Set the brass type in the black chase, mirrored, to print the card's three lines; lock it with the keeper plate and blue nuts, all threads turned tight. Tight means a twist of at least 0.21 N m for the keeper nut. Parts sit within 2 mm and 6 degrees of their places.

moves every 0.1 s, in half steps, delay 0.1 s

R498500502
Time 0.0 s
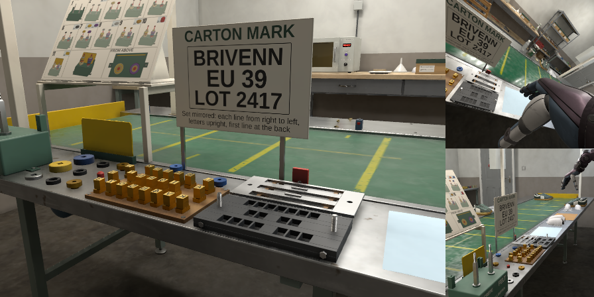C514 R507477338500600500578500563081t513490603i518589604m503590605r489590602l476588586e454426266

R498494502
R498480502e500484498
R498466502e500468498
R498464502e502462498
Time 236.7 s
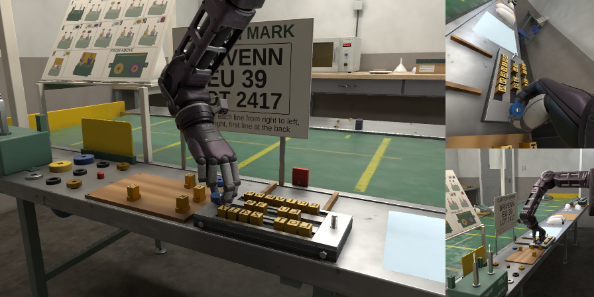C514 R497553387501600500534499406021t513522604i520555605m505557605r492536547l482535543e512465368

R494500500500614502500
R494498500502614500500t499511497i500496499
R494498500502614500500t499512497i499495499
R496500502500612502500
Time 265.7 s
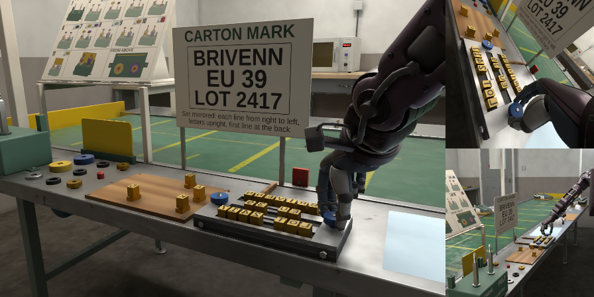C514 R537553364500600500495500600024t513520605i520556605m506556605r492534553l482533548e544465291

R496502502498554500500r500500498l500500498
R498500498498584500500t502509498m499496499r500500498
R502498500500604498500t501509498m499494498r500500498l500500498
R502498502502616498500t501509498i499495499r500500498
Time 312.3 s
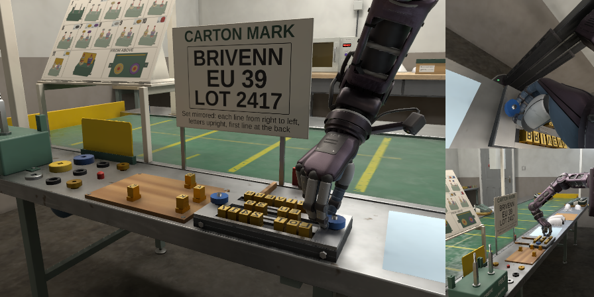C514 R535554365499600500424499435010t508528603i517555605m504546602r491536547l482536543e539468334

hold
Rt510518492i500485495m500498499r500500501
Rt509505499i500494498m501507502r500500503l501499503
Rt508489503i501504500m501516504r500498506l501498505
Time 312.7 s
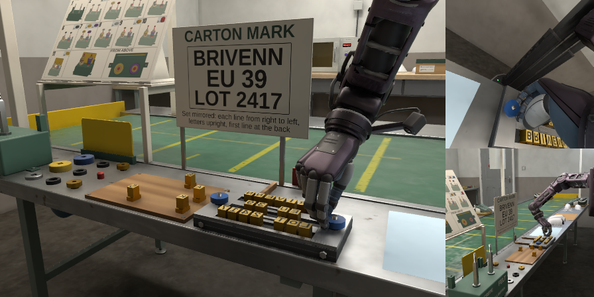C514 R535554365499600500424499435004t504533602i518555605m504543601r491536547l482536543e539468333

Rt508484503i502507500m501519504r500498507l501498506
Rt510483502i502507500m501517502
Rt512488501m500510501r500499503l500499502
Rt505494500l500500501
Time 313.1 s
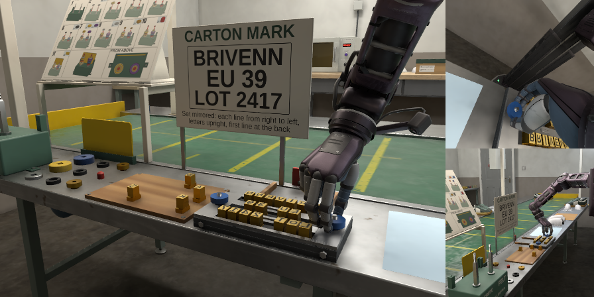C514 R536554363499600500424499435030t510518604i520561605m505560605r491534554l482533549e540468333

Rt500500501m500500501l500500501
Rt498503500i500499500m500499500
Rm500498500
hold
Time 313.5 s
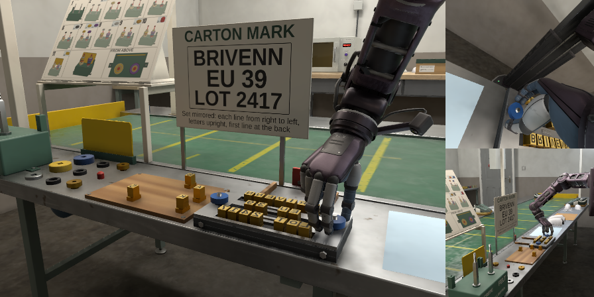C514 R536554363499600500424499435036t514515605i520563605m506564606r491533555l482533550e540468333

Rt499501500m499498499
hold
R498500502500498500500t499501500i500499500
R498500502500488500500i500499500
R498498502500474498500i499500500
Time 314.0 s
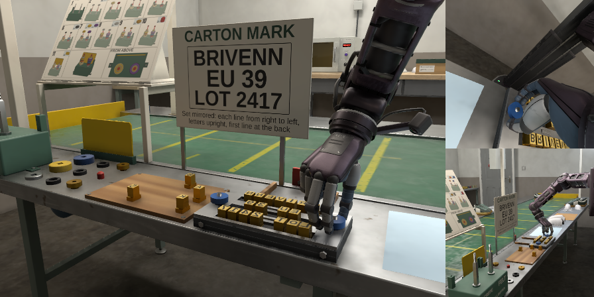C514 R536554364499600500426499432033t512516605i520562605m505562605r491533555l482533550e539468334

R496498500500452498500i500501500m500500501
R498498500500434500500
R498498500500420500500
R498498500500414498500
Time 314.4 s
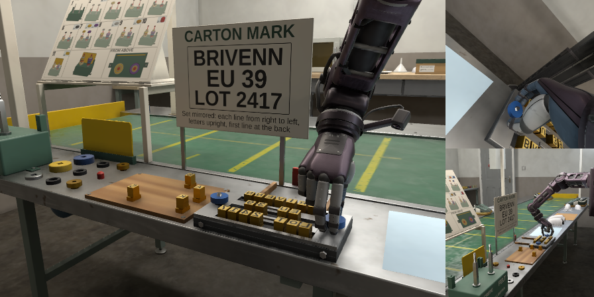C514 R536554364499600500454499411033t512517605i520562605m505562606r491533555l482533550e538467337

R496498498500412498500e485476528
R498498498500420500500
R498498500500448500500
R498498500500480500500
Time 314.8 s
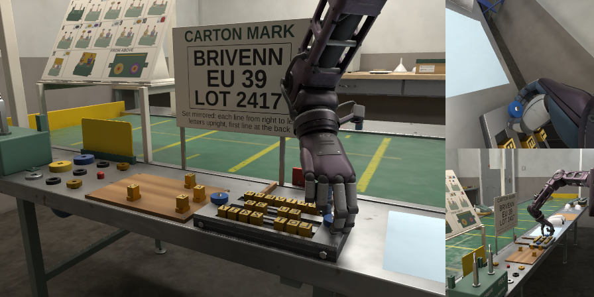C514 R536554364500600500513500401033t512517605i520562605m505562606r491533555l482533550e535462342

hold
hold
hold
Rt500505500i500495500m500494500
hold
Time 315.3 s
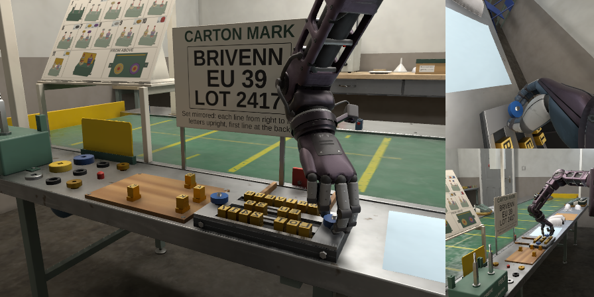C514 R536554364500600500515500401032t512517605i520562605m505561606r491533555l482533550e535462342

Rt500505500i500495500m500494500
Rt500505500i500499500
Rt500501500i500499500m500498499
Rt501511497i499494498m500494497r500501499l500500499
R498500500t502522493i499488497m500489495r500500498l500500498
Rt503529488i498484495m500485493r500500497l501500498
R498500500500506500500m499486494l501500498
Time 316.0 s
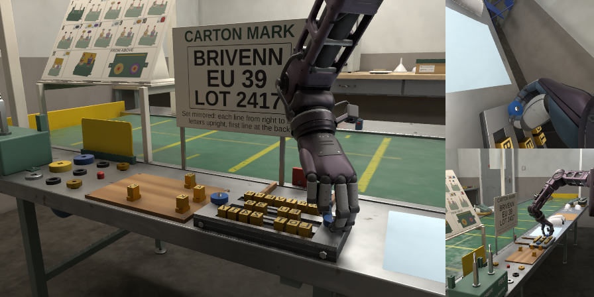C514 R536554364500600500514500401021t513523604i520558605m505556605r491534554l482533548e535462342

R500500498500514500500i498484495m499486494r500500498l501500498
R500500498500522500500r500500498
R498500498500526500500r500500498l500500498
R498500498500526498500
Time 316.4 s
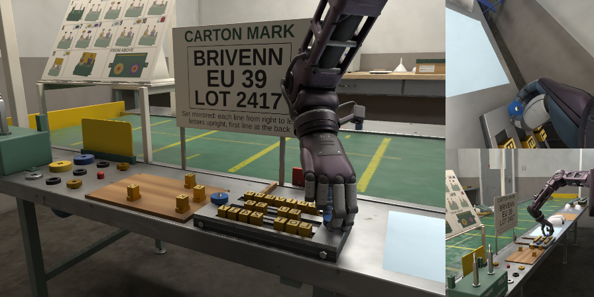C514 R536554364499600500501500400019t510524604i521557605m504555605r492533551l482533546e535463342

R498500498500526500500t506527489m500487495r500500498l500500498
R498500498500526500500
R498500498500526500500t509528489r500501498l500501498
R498500498500524500500
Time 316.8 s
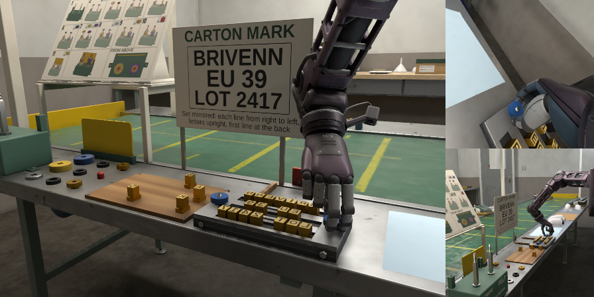C514 R536554364500600500483500401019t508524604i521555605m505555605r492533549l482533544e536465340

R496500498500526500500
R496500498500526500500t512528488r500501499l500501499
R498500498500526500500
R498500498500526500500
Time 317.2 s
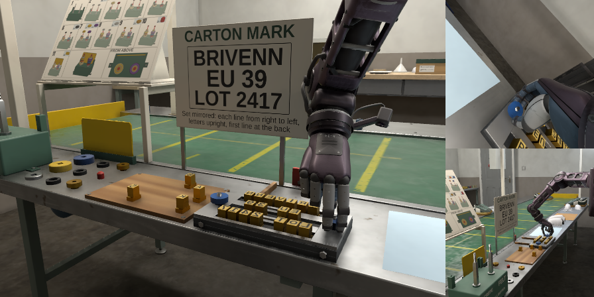C514 R536554364500600500466500406018t506524604i522555605m505555605r492535548l482535543e537466339

R498500500500526500500t514528488r500501499
R498500498500526500500
R500498498500526500500t516528488i496485495
R500498498500522500500
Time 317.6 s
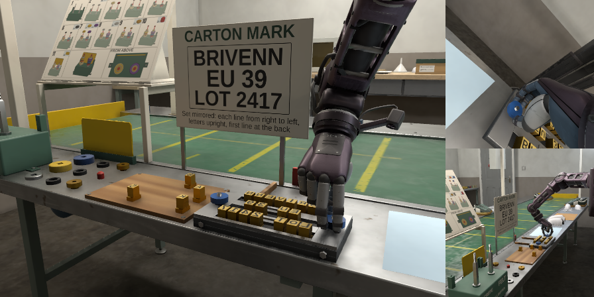C514 R536554364499600500450499413016t506525603i522556605m505552604r492536547l482535543e538467337

R502498496500512498500t517527488i495483494m500491496
hold
Rt516527488m500495498
hold
Rt513521492i499487496m500496498
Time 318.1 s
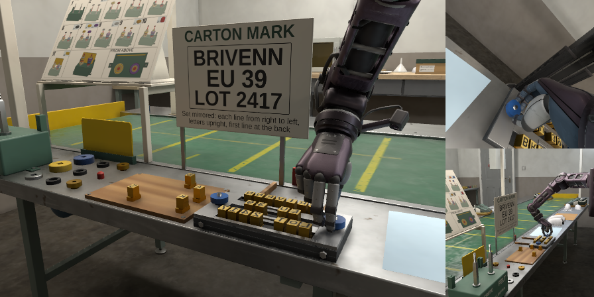C514 R535554364499600500446499416015t508526603i519556605m505550603r492536547l482535543e538467337

R506500494t505507498i500496499m500498499
Rt500499500i500501500m500501500
Rt500497500i500503500m500503500
Rt501496500i500505500m500505500
Rt505492501i500508500m500510501r500500503l500499503
Rt508492501i500504500m501511501r500499503
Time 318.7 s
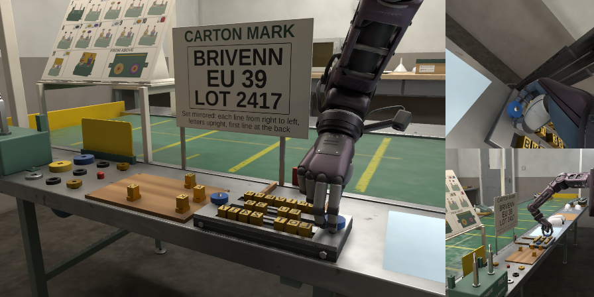C514 R536554364499600500445499416024t506521603i519560605m504555604r492536547l482535543e538468336

Rt508493501i500501500m501510501r500498506l501498505
Rt503498500m501503500r500500504l500500503
Rt500501500m500499500r500500503
Rr500500502l500500501
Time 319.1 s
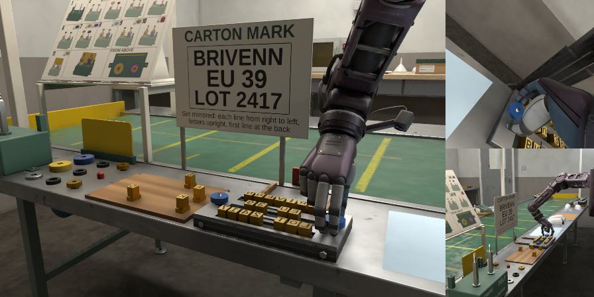C514 R536554363500600500445499416037t513514604i519563605m505564605r492534553l482533548e538467336

Rl500500501
Rt500501500r500500502
Rl500500501
R498498500500494500500t500503500i500499500m500499500r500500501l501499501
R498496500500484500500t501511498i500495499m500496499r500500499l501499500e496492510
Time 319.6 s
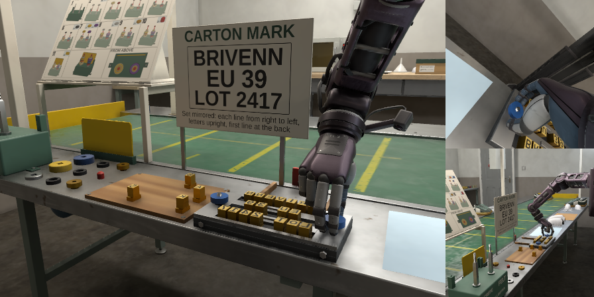C514 R536554364500600500447499415034t513516604i519563605m505562605r492534555l482533549e538467337

R498496500500464500500t500506499i500498500m500498500r500499500l501500501
R496498500500442500500t500498500i500501500m500501500l500500501
R496500500500422500500t499495501m500502501l500500501
R496498500500412500500t499495501
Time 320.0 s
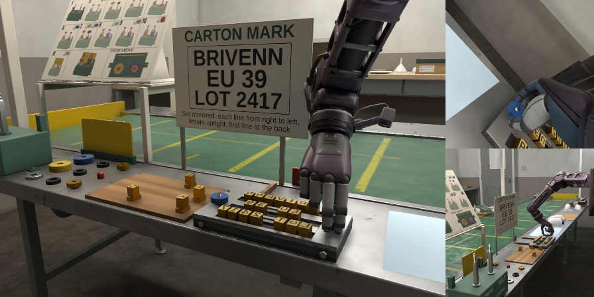C514 R536554364499600500481499402031t513518604i519562605m505562605r492533555l482533550e536465340

R498498500500428498500
R498498500500462498500t500499500
R498498500t500501500
hold
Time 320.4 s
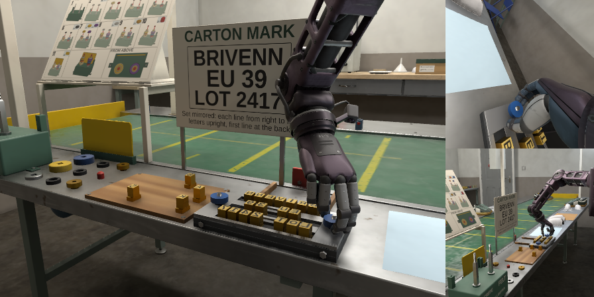C514 R536554364500600500514500401034t513516605i519562605m505562605r492533555l482533550e535463342

R498498498500500500500
hold
Rt500506500i500496500m500495500
R498500500
Ri500496500m500495500
Rt500505500i500496500m500495500
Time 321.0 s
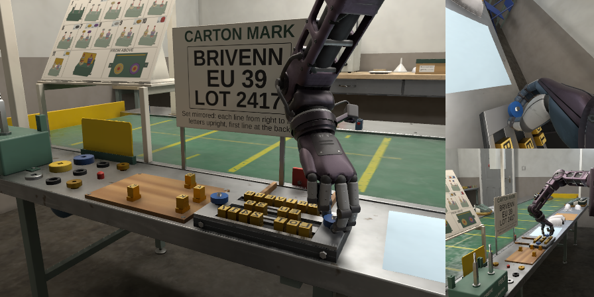C514 R536554364500600500514500401025t513521605i519559605m505558605r492533555l482533550e535463342

Rt500502499i501500500m500499499
Rt501512497i500495499m500495498r500501499l500500499
Rt502523492i499490497m500490495r500500498l500500498
Rt503529488i498486496m500486494r500500497l501500498
R498498500500502500500l501500498
R498498498500510500500i498485496m499486495r500500498l501500498
R500500498500520500500r500500498l500500498
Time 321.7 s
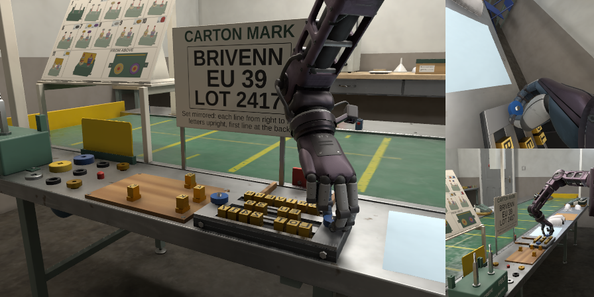C514 R536554364500600500513500401021t513524604i520558605m506556605r492533553l483533548e535463342

R500500496500524500500r500500498l500500498e502502496
R498500498500526500500r500500498l500500498
R498500498500526500500
R496500498500526500500t507528488i498487496m500488495r500500498l500501498
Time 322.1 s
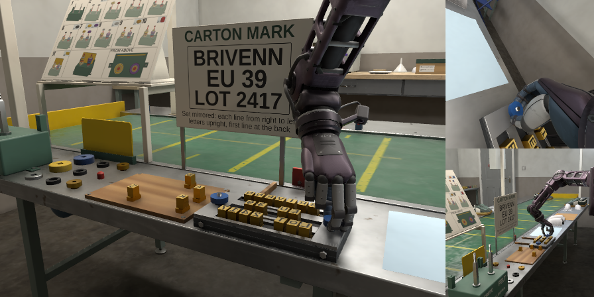C514 R536554364500600499499499400020t510523604i520556605m504555605r492533550l482533546e535463342

R496500498500524500500
R496500498500526500500
R498498498500526500500t510528489r499501499l500501499
R498498498500526500500
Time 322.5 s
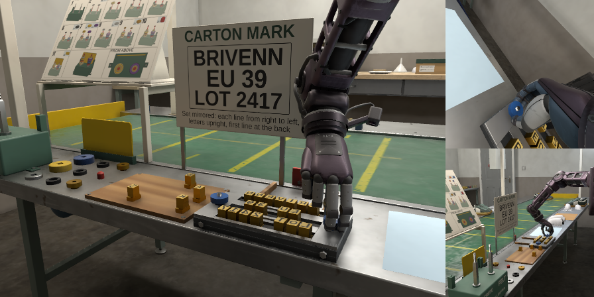C514 R536554364500600499479499402019t508524604i521556605m504555605r492533549l482534544e536465340

R498500498500526500500
R498500498500526500500t513528488r500501499l500501499
R498498498500526498500
R498498498500526498500
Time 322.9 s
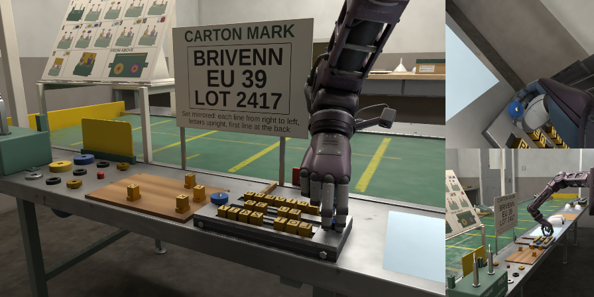C514 R536554364499600499462499407019t506524603i521556605m505555605r492535548l482535543e537466339

R498498498500528500500t515528488i497487495r500501500
R500498498500526500500
R502498496500516500500t516528488i496484494m500492497r500501500
Rt515527488m500495498
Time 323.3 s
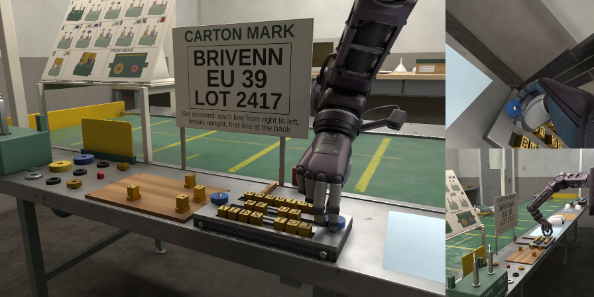C514 R535554364499600499448499415015t508526603i520557605m504550603r492535547l482535543e538467338

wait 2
Rt509514496i499492498m500497499
Rt500501500i501500500m500499500
Rt500498500i500502500m500502500
Rt501496500i500504500m500504500
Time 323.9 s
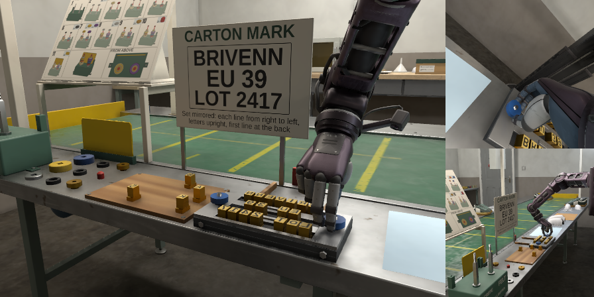C514 R535554364499600499446499416017t506524604i519557605m504551604r492536547l482535543e538467337

Rt504492500i500508500m500509500r500500501l500499501
Rt507492501i501506501m501510501r500497503l501497503
Rt508493500i501501500m501510501r500498505l500499503
Rt504498500m501504501r500499503l500499503
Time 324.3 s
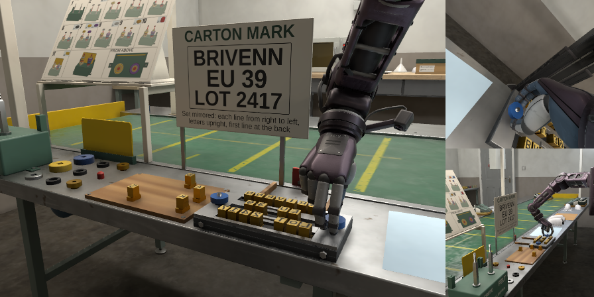C514 R536554363499600499446499416034t510516604i520565605m504561604r492534549l482533544e538467337

Ri500498500r500500502l500500505
Rt500502500r500500502
hold
Rr500500502
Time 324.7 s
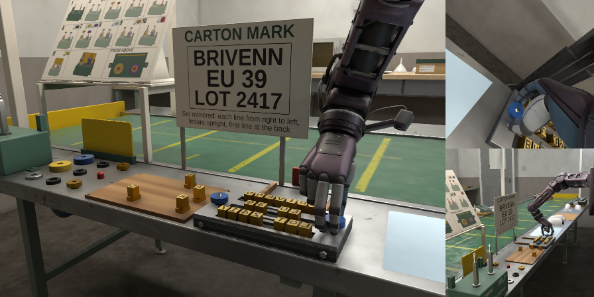C514 R536554363499600499446499416035t513516604i520562605m505563605r492534553l482533549e538467337

Rr500500502
Ri500499500r500500502
R498498500500490500500t500506500i500497500m500497500r500500501
R498498502500474500500t500500501i500499500m501500500r500500501
R498498502502452498500i500501500m500499500
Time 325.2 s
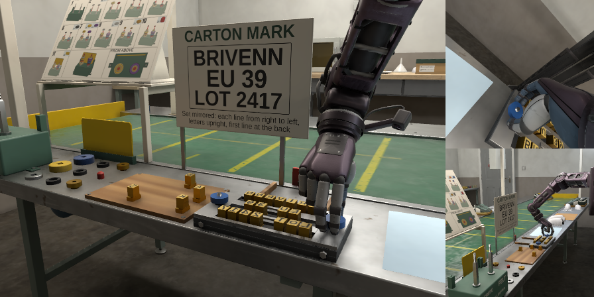C514 R536554364499600499453499412030t513519604i520560605m505562605r492534555l482533550e537467338

R498498500502434498500
R498498500500428500500t500499500i500501500
R498498500498430500500
R498498500500434500500
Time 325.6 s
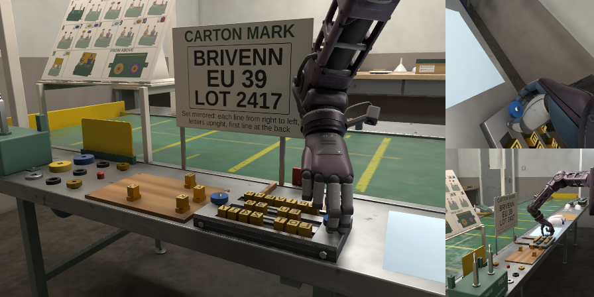C514 R536554364500600499498499400033t513516605i520562605m505562605r492534555l482533550e536464341

R498498500500438500500e490474516
R498498498500460498500
R496498500500484498500
hold
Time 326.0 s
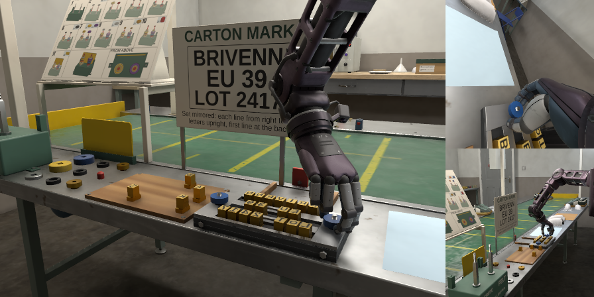C514 R536554364500600500528500404033t513516605i520562605m505562605r492534555l482533550e534461343

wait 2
Rt500505500i500495500m500496500
hold
Rt500505500i500495500m500496500
Rt500505500i500500499m500495500
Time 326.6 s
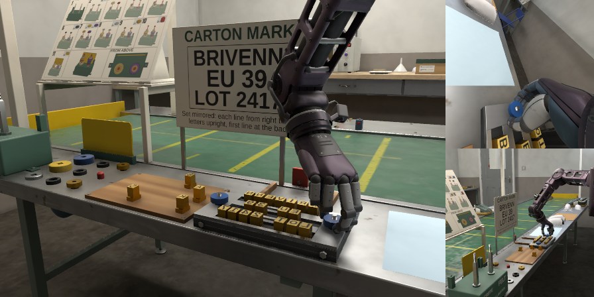C514 R536554364500600499528499404026t513520605i520559606m505559605r492534555l482533550e534461343

Rt499500500i500498500m501500500
Rt501516496i499490498m500493498r500500499l500500499
Rt503530488i498482495m500486494r500500497l500500498
Rt503530487l501500498
R498500500500506500500t503530487i497482494m499484493l501500498
R498500498500514500500t503530487i497482494r500500498l501500498
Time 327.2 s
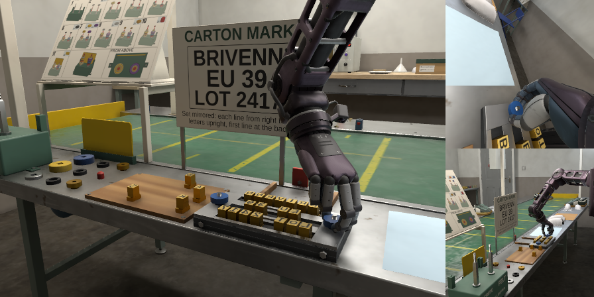C514 R536554364500600499527499404021t513524604i521558606m505557605r492533553l482533548e534461343

R498500498500522500500t503531486i497481493m499484493r500500498
R498500498500524500500r500500498l500500498
R500500498500526500500t504531486m500487495r500500498l500500498
R500500498500526500500t506535483i496479493m500485494r500500498
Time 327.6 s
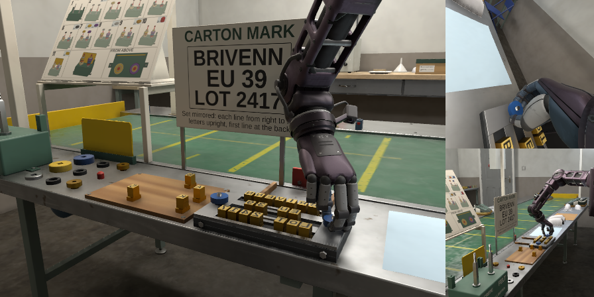C514 R536554364500600500510500401020t511524604i521557605m504555604r492533550l482533546e535463342

R498500498500526500500t507531486i497482494m501487495r500500498l500500498
R498500498500524500500t509535482i497480493m501485493r500501498
R498500498500524500500t510538479i497479492m500483492l500501499
R498500498500526500500t511540477i495478491m499482491l500501499
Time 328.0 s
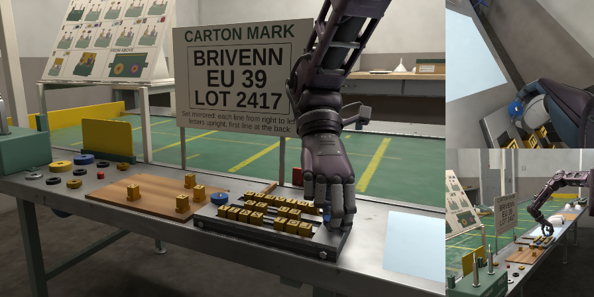C514 R536554364500600499493499400018t508524604i522556605m505555605r492534548l482534544e536464341

R498500498500526500500r499501499
R498500498500526500500t513539478l500501499
R498498498500526500500t514539477
R498498500500526500500
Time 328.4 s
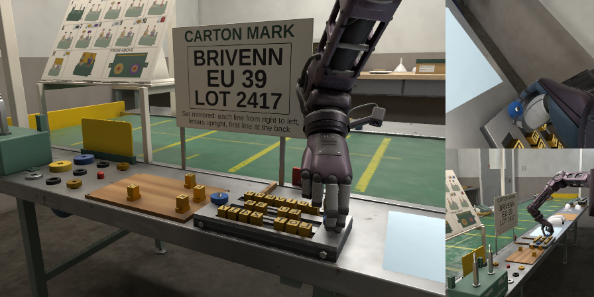C514 R536554364499600499475499403018t506524604i517556605m506554604r491535547l482535543e536465340

R498500500500520500500t516540477r500501500
hold
hold
Rt515531486i500483494m499486494
